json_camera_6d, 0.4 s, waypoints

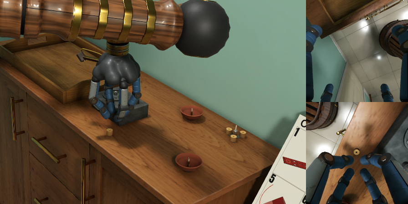R -107 28 1430, -7 89 46, 92 -12 38, 28, tips 0 -24 178, 23 0 179, 0 24 179, -23 0 179. L -601 -425 1601, -1 88 47, 85 26 -46, 195, tips 0 110 179, 110 0 179, 0 -110 179, -110 0 179. Camera 758, 7 -89 -45
{"right": {"position": [-0.107, 0.028, 1.430], "rotation": [-0.391, -0.448, 0.804, 0.918, -0.121, 0.378], "gripper": 0.028, "thumb": [0.000, -0.024, 0.178], "index": [0.023, 0.000, 0.179], "middle": [0.000, 0.024, 0.179], "ring": [-0.023, 0.000, 0.179]}, "left": {"position": [-0.601, -0.425, 1.601], "rotation": [0.528, -0.390, 0.754, 0.849, 0.258, -0.461], "gripper": 0.195, "thumb": [0.000, 0.110, 0.179], "index": [0.110, 0.000, 0.179], "middle": [0.000, -0.110, 0.179], "ring": [-0.110, 0.000, 0.179]}}

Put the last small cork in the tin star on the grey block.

{"right": {"position": [-0.124, 0.075, 1.459], "rotation": [-0.391, -0.446, 0.805, 0.917, -0.121, 0.379], "gripper": 0.028, "thumb": [0.000, -0.024, 0.178], "index": [0.023, 0.000, 0.179], "middle": [0.000, 0.024, 0.179], "ring": [-0.023, 0.000, 0.179]}, "left": {"position": [-0.601, -0.425, 1.602], "rotation": [0.528, -0.389, 0.755, 0.849, 0.257, -0.461], "gripper": 0.195, "thumb": [0.000, 0.110, 0.179], "index": [0.110, 0.000, 0.179], "middle": [0.000, -0.110, 0.179], "ring": [-0.110, 0.000, 0.179]}}
